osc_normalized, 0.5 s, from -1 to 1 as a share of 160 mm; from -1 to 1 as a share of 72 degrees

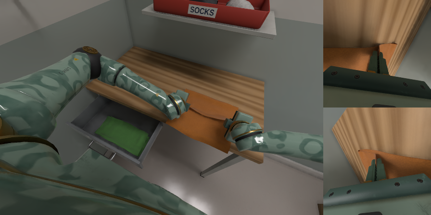R 529 -132 823, 71 -1 -71, -71 1 -71, 2. L 536 101 822, 70 -2 -71, 71 -2 70, 2. Base. Head 26 54. Camera 157 32 1301, 52 25 -81, 44 -90 0

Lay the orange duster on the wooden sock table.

[-0.005, -0.035, 0.009, 0.000, 0.000, 0.000, 0.67, -0.013, -0.033, 0.011, 0.000, 0.000, 0.000, 0.66, 0.000, 0.000, 0.000, 0.000, 0.000]
